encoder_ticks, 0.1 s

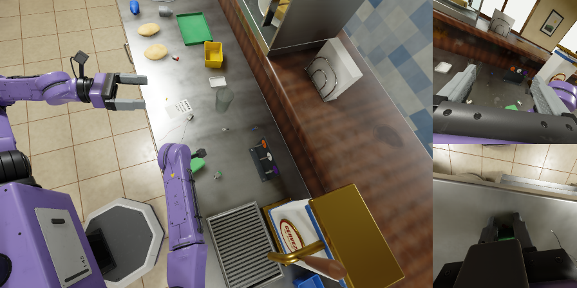R joints 116 8 69 86 91 91 36, 470 43 16, -1 0 -100, -13 99 0, 29. L joints 145 104 60 142 59 38 37, 480 252 255, 89 -44 -7, -41 -87 28, 94. Torso joints 661. Base. Camera 427 -116 773, 28 23 -93, 85 -52 12
3366,2134,2830,3030,3083,3081,2458,29,3693,3236,2734,3666,2716,2479,2468,94,661,0,0,2048

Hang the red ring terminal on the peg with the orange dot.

3364,2133,2828,3031,3079,3076,2463,25,3693,3236,2734,3666,2717,2479,2467,94,661,0,0,2048
